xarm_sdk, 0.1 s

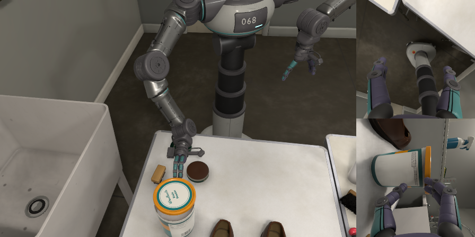R 447 -352 102, 93 -37 -7, 7 -3 100, 26, tips 0 -19 96, 8 18 97, -8 18 97. L 276 97 220, 0 0 -100, 0 -100 0, 83, tips 0 50 96, 8 -49 97, -8 -49 97. Camera 868 -416 766, -69 13 -71, 27 96 -8
right.set_servo_cartesian([446.5, -351.8, 102.4, 94.2, 0.1, 68.1])
right.set_gripper_position(263)
right.move_thumb(0.0, -18.8, 95.8)
right.move_index(7.6, 18.1, 96.7)
right.move_middle(-7.6, 18.4, 97.0)
left.set_servo_cartesian([275.8, 97.2, 220.0, -180.0, 0.0, 0.0])
left.set_gripper_position(850)
left.move_thumb(0.0, 50.0, 96.0)
left.move_index(7.6, -49.3, 96.7)
left.move_middle(-7.6, -49.3, 96.7)

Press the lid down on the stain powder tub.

right.set_servo_cartesian([455.1, -355.4, 105.1, 94.2, 0.0, 68.2])
right.set_gripper_position(264)
right.move_thumb(0.0, -18.6, 96.5)
right.move_index(7.6, 17.9, 96.7)
right.move_middle(-7.6, 19.2, 96.9)
left.set_servo_cartesian([275.8, 97.4, 220.0, -180.0, 0.0, 0.0])
